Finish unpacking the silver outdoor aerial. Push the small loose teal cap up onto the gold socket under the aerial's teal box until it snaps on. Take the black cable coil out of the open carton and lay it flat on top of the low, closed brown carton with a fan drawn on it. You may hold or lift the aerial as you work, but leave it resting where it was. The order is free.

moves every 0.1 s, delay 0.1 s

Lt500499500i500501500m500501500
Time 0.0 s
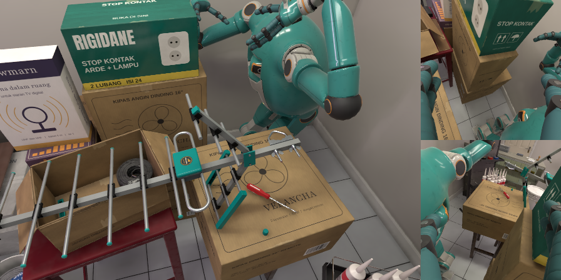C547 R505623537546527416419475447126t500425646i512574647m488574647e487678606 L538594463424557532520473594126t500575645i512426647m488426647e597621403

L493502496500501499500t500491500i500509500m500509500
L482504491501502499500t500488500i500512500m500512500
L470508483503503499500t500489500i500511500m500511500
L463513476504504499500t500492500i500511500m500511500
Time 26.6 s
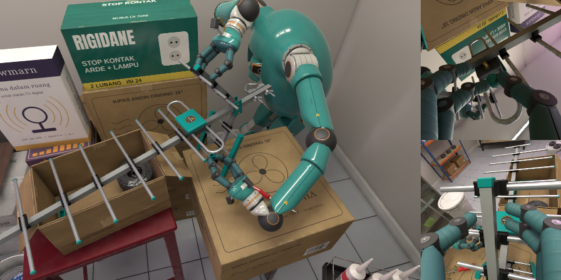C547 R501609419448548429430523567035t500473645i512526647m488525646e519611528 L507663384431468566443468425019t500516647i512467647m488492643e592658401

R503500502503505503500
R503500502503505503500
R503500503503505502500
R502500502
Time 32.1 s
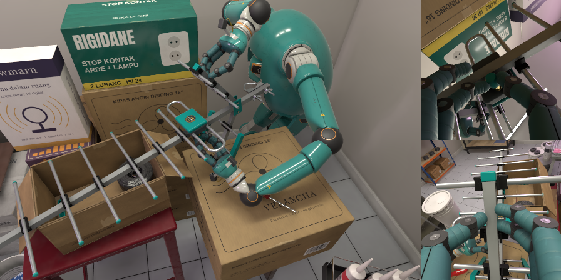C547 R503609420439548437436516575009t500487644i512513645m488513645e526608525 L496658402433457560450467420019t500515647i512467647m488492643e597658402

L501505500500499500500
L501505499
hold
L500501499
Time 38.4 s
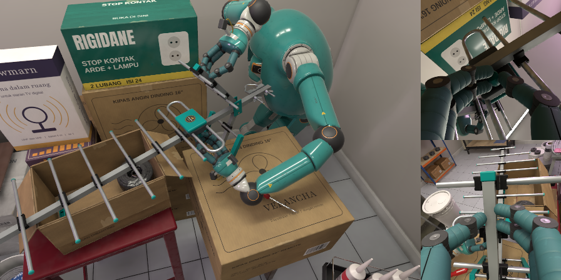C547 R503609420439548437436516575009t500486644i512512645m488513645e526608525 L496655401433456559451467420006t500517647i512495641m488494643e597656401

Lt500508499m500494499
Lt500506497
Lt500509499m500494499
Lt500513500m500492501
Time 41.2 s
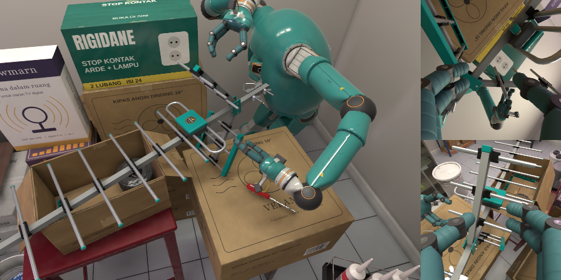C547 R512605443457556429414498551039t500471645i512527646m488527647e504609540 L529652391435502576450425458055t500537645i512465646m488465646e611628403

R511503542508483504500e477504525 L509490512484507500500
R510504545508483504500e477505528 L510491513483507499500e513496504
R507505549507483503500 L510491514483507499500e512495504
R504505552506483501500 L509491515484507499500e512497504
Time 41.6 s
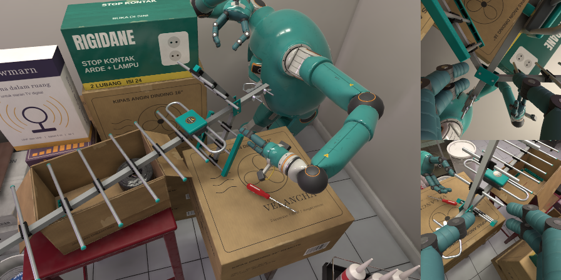C547 R517607462470562427405487528039t500471645i512527646m488527647e493611552 L533648397443522579445418484055t500537645i512465646m488464646e616627405

R500507554505485500500 L509492516483507499500e513499505
R499507554504487499500 L509492516483507500500e512501504
R499507553503489499500e481509544 L507491517483506500500e511506503
R500506550502490499500e485505545 L505490517483505500500
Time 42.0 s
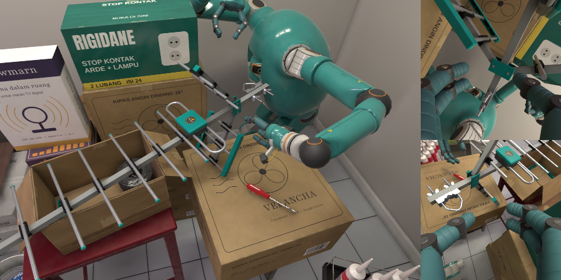C547 R518610484486566426401485505039t500471645i512527646m488527647e484618566 L538645403452543576444418511055t500537645i512465646m488465646e622626407

R501506542502493498500 L503490517482504500500
R501505530502495498500 L501488517482504500500
R501503515 L499488517482503500500
L498488517482502500500
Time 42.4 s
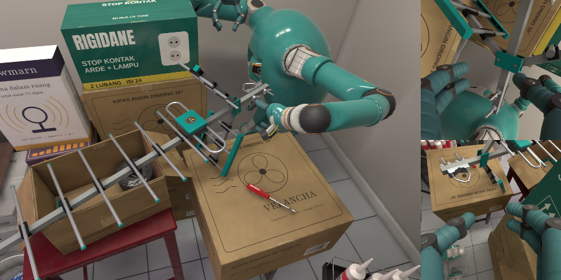C547 R518612502495568427401486494039t500471645i512527646m488527647e479622581 L539641410456562565446424536055t500537645i512465646m488465646e626627408

L497487516482501500500
L496487517482501500500
L496489517483501500500
L496489517482501501500
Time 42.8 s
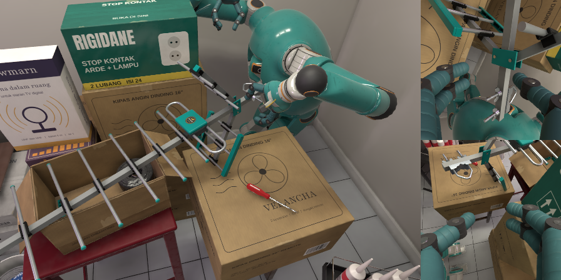C547 R519612504496568427401487494039t500471645i512527646m488527647e479622581 L538636417458578547447437557055t500537645i512465646m488465646e626625409

L496490517482500501500
L495493517482500500500e492490499
L494496517483500500500
L493498517482499500500
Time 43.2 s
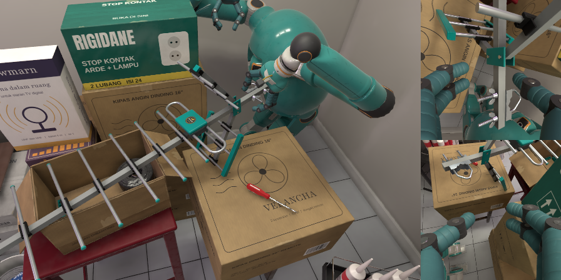C547 R519612503496569427401487493039t500471645i512527646m488527647e479622581 L536632424457587524447454572055t500537645i512465646m488465646e623622408

L492500517482499500500
L492502516482500499500
L493504514482499498500
L494505511482499498500
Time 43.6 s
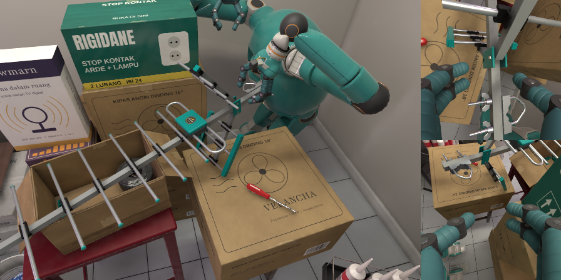C547 R519612503496569427401487493039t500471645i512527646m488527647e479622581 L533632431458591499447476581055t500537645i512465646m488465646e615618407

L495505509483499497500
L496505508484498497500
L497504506487498497500
L498503504491499498500
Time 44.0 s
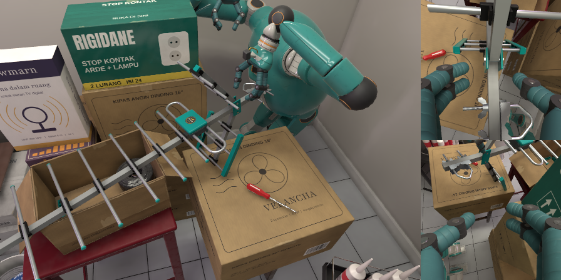C547 R519612503496569427401487494039t500471645i512527646m488527647e479622581 L530634434462589474444500583055t500537645i512465646m488465646e604614406

L499502502495500499500
L500501501
hold
hold
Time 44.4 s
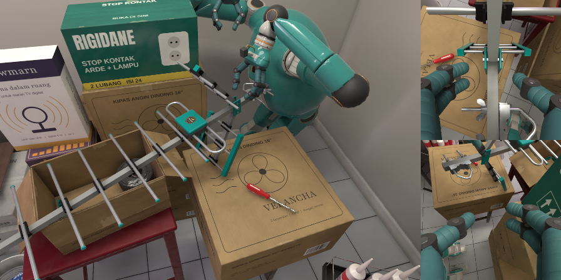C547 R519612503496568427401487494039t500471645i512527646m488527647e479622581 L530634435464587466444508582055t500537645i512465646m488465646e599612406

L496509498500499500500t500495500i500505500m500505500
L492518495500498501500
L491523493501497501500t500495500i500505500m500505500
L491523493t500495500i500505500m500505500
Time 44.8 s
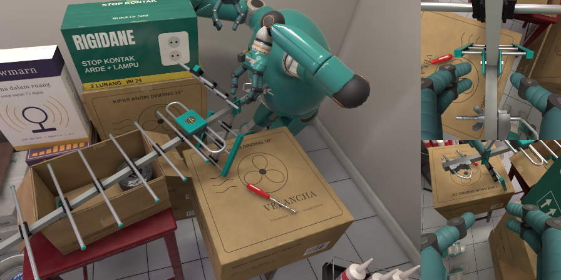C547 R519612504496568427401487494039t500471645i512527646m488527647e479622581 L528639434464586465442508581048t500533645i512468647m488468647e600613406

L492520495t500495500i500505500m500505500
L494514496500499501500t500495500i500505500m500505500
L497507498t500495500i500505500m500505500
L499503499500500500500t500495500i500505500m500505500
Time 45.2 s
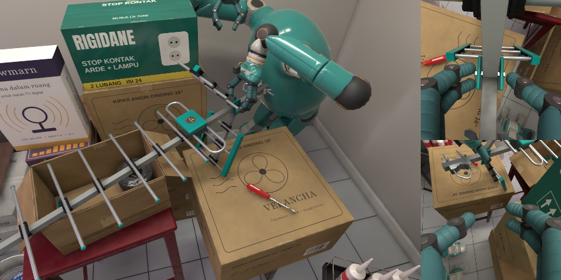C547 R519612503496568427401487494039t500471645i512527646m488527647e479622581 L525647432464587465440507580037t500527645i512474647m488474646e601614405

Lt500495500i500505500m500505500
Lt500495500i500505500m500505500
Lt500496500i500505500m500505500
Lt500496500i500505500m500505500
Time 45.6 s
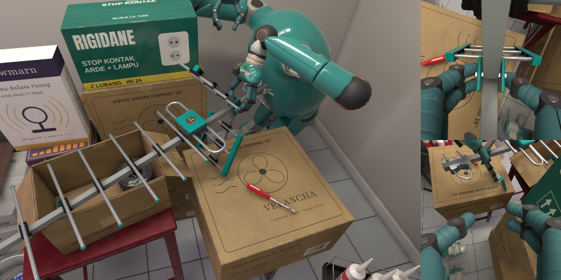C547 R519612503496568427401487493039t500471645i512527646m488527647e479622581 L525647432464587465440507580025t500521645i512479647m488479647e602614405

Lt500496499i500504499m500504499
L500498500t500484493i500512495m500512495
L501492496501501499500t500473486i500521491m500520491
L504486490502502498500t500470484i500523490m500523490
L510487479501505499500i500523490
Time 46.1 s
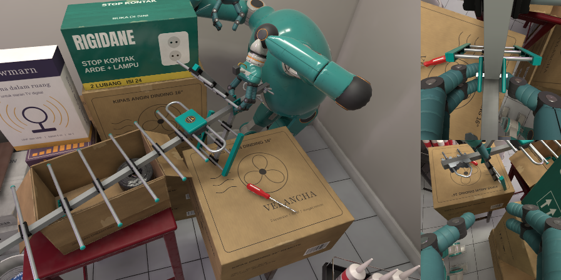C547 R518612503496568427401487493039t500471645i512527646m488527647e479622581 L525645430465587467441507581021t500519645i512481646m488482646e602614405

L515492469500507499500
L517496463500509500500
L516498462501509500500
L515498462500509500500
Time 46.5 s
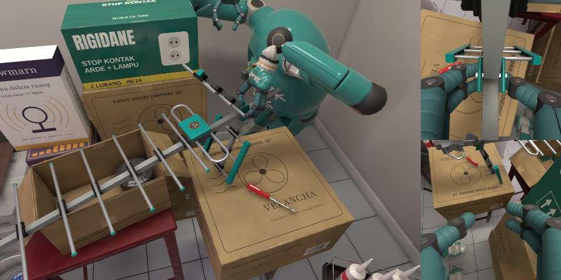C547 R519612503496568427401487494039t500471645i512527646m488527647e479622581 L531643417462588471450507587020t500519644i512481646m488482646e615619406

L513498461500510500500
L512498461500509500500
L511499461499509500500
L510499460499509500500
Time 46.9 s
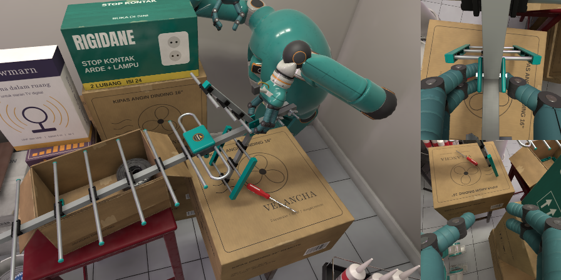C547 R519612503496568427401487493039t500471645i512527646m488527647e479622581 L537642400459588477462506592020t500519644i512481646m488482646e626625409

L509499460500509500500e507503503
L508499460500508500500e504499502
L507498460499508500500
L506498461499508500500
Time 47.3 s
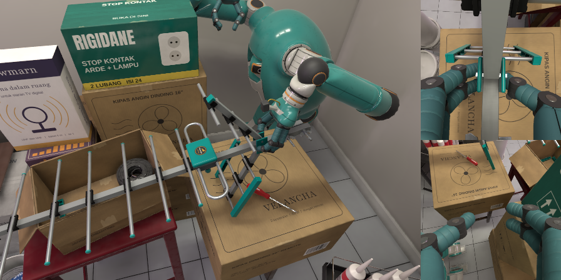C547 R519612503496568427401487494039t500471645i512527646m488527647e479622581 L541642382457588482474506596020t500519644i512481646m488482646e629627410

L506500462499507500500
L506500463499507500500
L505500464499507501500
L505501465500507501500
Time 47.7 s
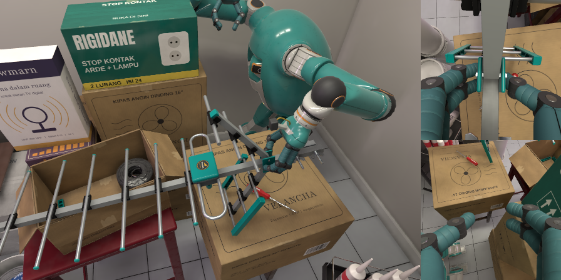C547 R519612503496568427401487494039t500471645i512527646m488527647e479622581 L543643365455588487485507599020t500519644i512481646m488482646e626627408

L504502469500506501500
L503505479499504501500
L503508490499502502500
L502506497
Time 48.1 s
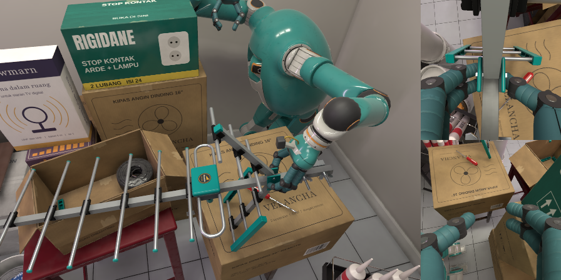C547 R518612503496569427401487494039t500471645i512527646m488527647e479622581 L545645354453588490492507599020t500519644i512481646m488482646e620626406

hold
hold
hold
hold
L500501501t500478490i500518493m500517494
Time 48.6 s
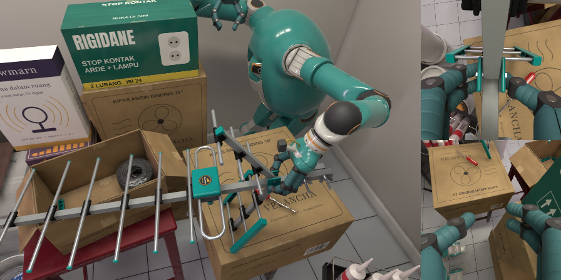C547 R519612503496568427401487494039t500471645i512527646m488527647e479622581 L545646353452587490492507599020t500519644i512481646m488482646e621627407

L500502500t500492497i500506498m500506498
L500502500t500501500i500499500m500499500
Lt500502500i500498500m500498500
Lt500503500i500497500m500497500
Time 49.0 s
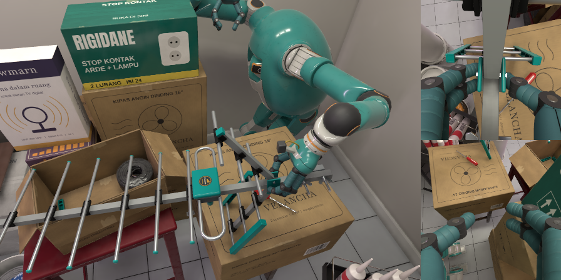C547 R519612503496569427401487494039t500471645i512527646m488527647e479622581 L545647353452587490492507599024t500521645i512480646m488480646e622627407

L501498501t500503500i500496500m500496500
L506490501t500512500i500488500m500488500
L511480503t500516500i500484500m500484500
L513472507498501502500
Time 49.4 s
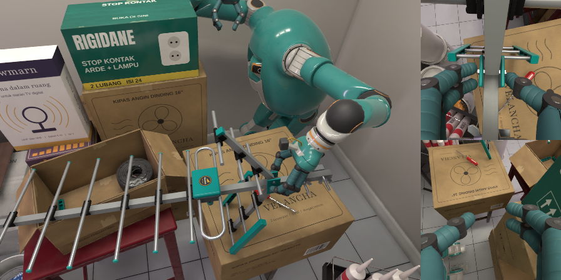C547 R519612503496569427401487493039t500471645i512527646m488527647e479622581 L547644353452587490492507599040t500529645i512472647m488473646e622627407

L513470514496503504500m500492500e511499504
L510477523493505507500
L505488531491507510500
L501499534491509512500
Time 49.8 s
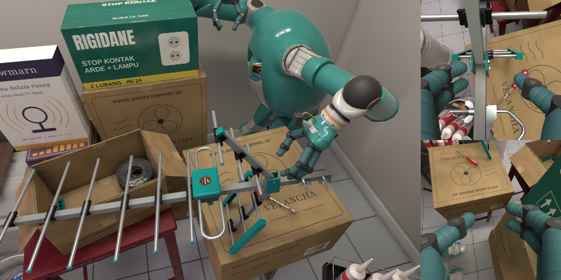C547 R519612504496568427401487493039t500471645i512527646m488527647e479622581 L551633361444582486496515599059t500538645i512462646m488462646e627628409

L497507535492510513500
L491514534493510513500
L487519533493510513500
L483524532494511514500
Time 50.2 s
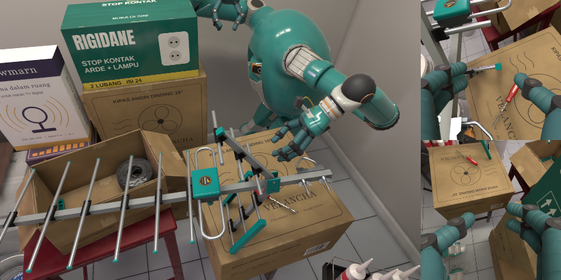C547 R519612503496568427401487493039t500471645i512527646m488527647e479622581 L548637376428568485506528596060t500539645i512462646m488462646e639642414

L479527530495511514500
L473530528496510513500
L469531526497510511500
L465531524497510508500
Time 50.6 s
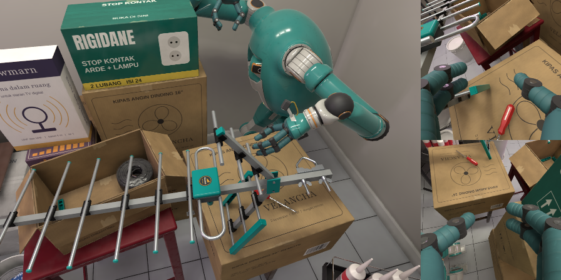C547 R519612503496569427401487494039t500471645i512527646m488527647e479622581 L538648389415551492514537592060t500539645i512462646m488462646e642661420

L463528521497509505500
L461525519497507503500
L458523519498507501500e481500487
L457520519498506500500
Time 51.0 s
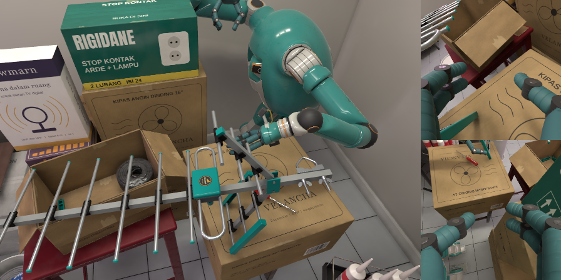C547 R519612503496569427401487494039t500471645i512527646m488527647e479622581 L521660399411545502523543588060t500539645i512462646m488462646e636670419

L456517519498505500500
L454511519498504500500
L452506517499503500500
L451499515500503500500
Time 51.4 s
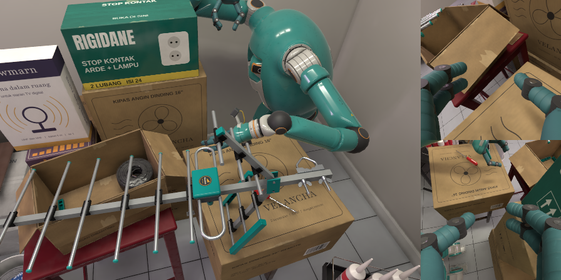C547 R519612503496569427401487494039t500471645i512527646m488527647e479622581 L501667408411545507530545584060t500539645i512462646m488462646e625667411

L451493513500503499500
L452487509501503499500
L452482505502502499500
L456481500503501499500
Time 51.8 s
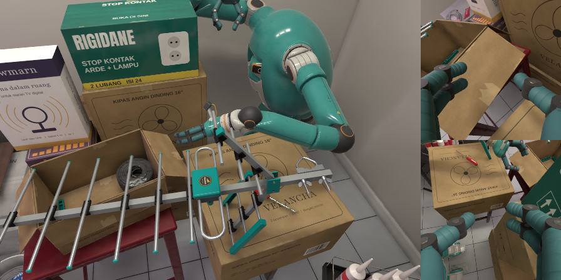C547 R519612503496569427401487494039t500471645i512527646m488527647e479622581 L479663413412546513535544583060t500539645i512462646m488462646e606657402

L461481496503500499500
L464482493503499498500
L467484491503498496500e460495500
L468487491502498494500e456506503
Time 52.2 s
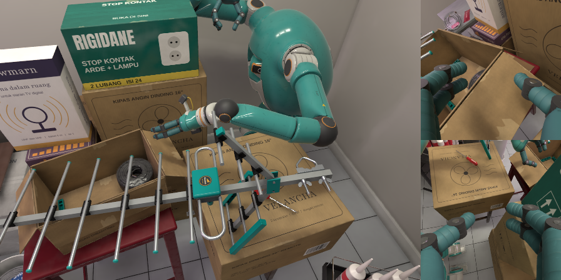C547 R519612503496569427401487494039t500471645i512527646m488527647e479622581 L462656412413548514536539585060t500539645i512462646m488462646e588646400

L469489492501498492500e452504506
L470486490499496488500e449492509
L474486489496495485500e449484512
L479486489494494485500e452480514
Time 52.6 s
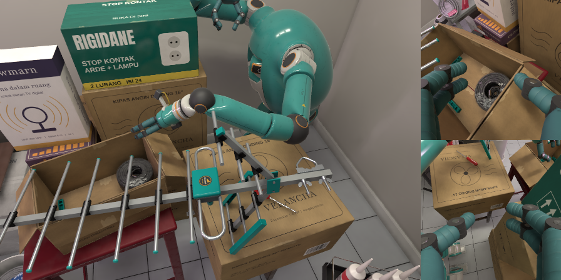C547 R519612503496569427401487494039t500471645i512527646m488527647e479622581 L449651408421561511538533586060t500539645i512462646m488462646e567646402

L483486489493493485500e456479517
L487487488492492485500
L488487489492492486500
L490488490491492486500
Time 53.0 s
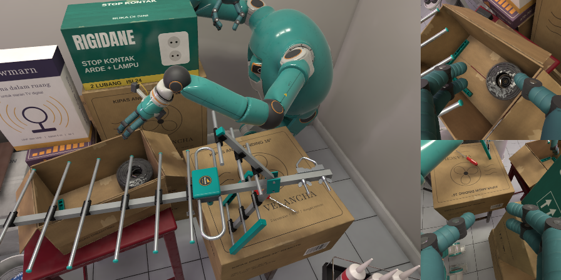C547 R519612503496569427401487494039t500471645i512527646m488527647e479622581 L443646402437577497537534587060t500539645i512462646m488462646e547637409

L491488491491491486500
L492488492491491487500
L493489494490491488500
L495490495490491488500
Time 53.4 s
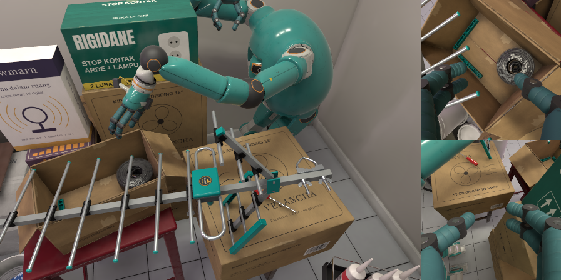C547 R519612503496569427401487493039t500471645i512527646m488527647e479622581 L439641398455587479533537587060t500539645i512462646m488462646e533626421

L498491496491491489500
L500492498493493492500
L501495499495495495500
L501498499497497497500
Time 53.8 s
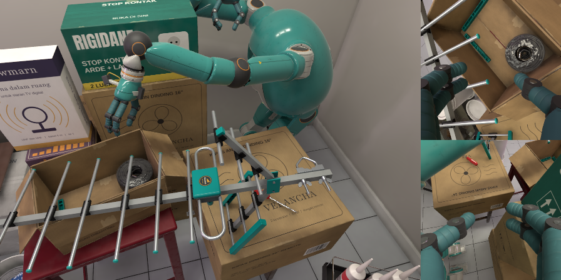C547 R519612504496568427401487494039t500471645i512527646m488527647e479622581 L439637396471589465529543585060t500539645i512462646m488462646e523616434

hold
L499500500
hold
hold
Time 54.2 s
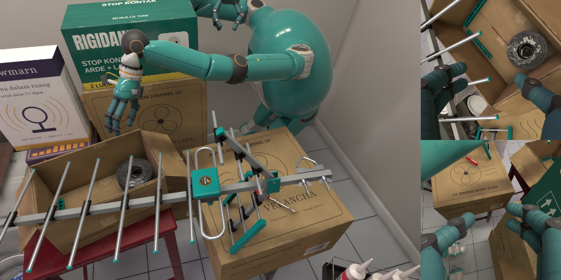C547 R519612503496568427401487494039t500471645i512527646m488527647e479622581 L439637396473589463529544585060t500539645i512462646m488462646e521615437

R500502500 L500503500
R498508500e497504503 L499511499e501509494
R497516499500500499500e495510505 L498521499500500499500e500518490
R498523499e494516503 L499527500e501525487
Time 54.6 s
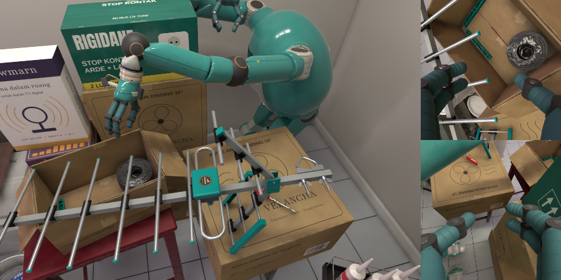C547 R518615503496569427401487494039t500471645i512527646m488527647e478623582 L439641396474589463529544585060t500539645i512462646m488462646e521616436

R500524500500500500500e494516503 L499524500e504523485
R501525500e495518502 L501525500e503524487
R501518500e496514500 L501517500e502519492
R501518501e497514500 L501516500e502518493
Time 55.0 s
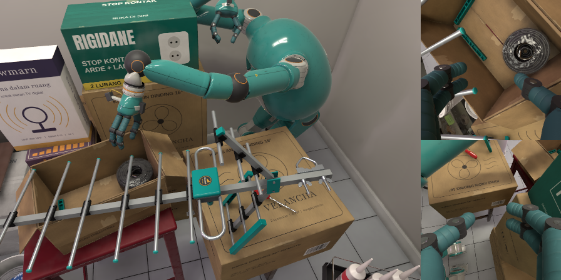C547 R518626503496569427401488494039t500471645i512527646m488527647e475631584 L439652396474589463529544585060t500539645i512462646m488462646e522627430

R501521501e497517501 L501520500e502521493
R501520500e497516501 L501519500e501521494
R501518500500500501500e498513501 L501515500e502518495
R501515500e499510502 L501511500500500501500e502515496
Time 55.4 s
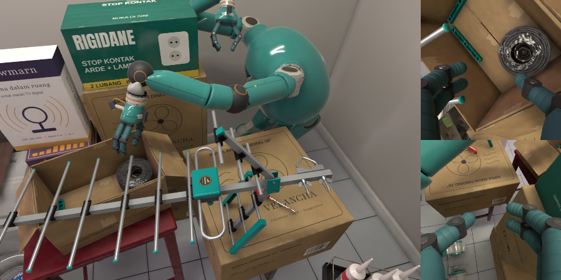C547 R518634503496569427401488494039t500471645i512527646m488527647e474637584 L439660396474589463529544585060t500539645i512462646m488462646e523636427

R502507500e500505502 Le501509498
Re501499501
L500499501
hold
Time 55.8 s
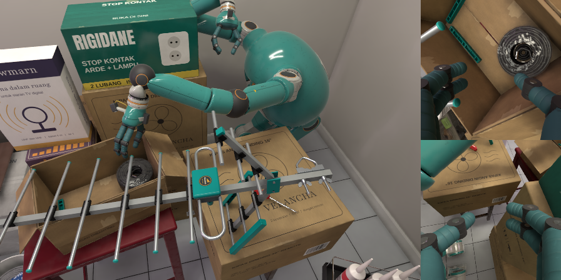C547 R519637503496569428401487494039t500471645i512527646m488527647e474639584 L439662396473589463528544585060t500539645i512462646m488462646e523640426

hold
hold
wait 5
L499502500
L496508499504500501500
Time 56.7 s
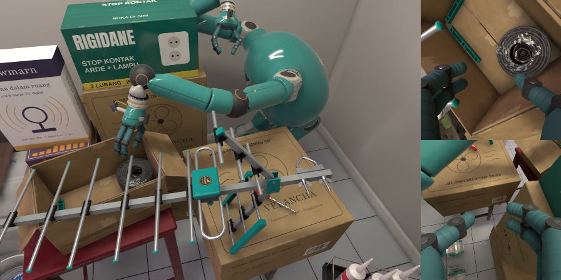C547 R519637503496569428401487494039t500471645i512527646m488527647e474639584 L439662396473589463528544585060t500539645i512462646m488462646e523640426

L493516498508499501500
L491521498509499501500
L490523498509499502500
L490524497508499502500
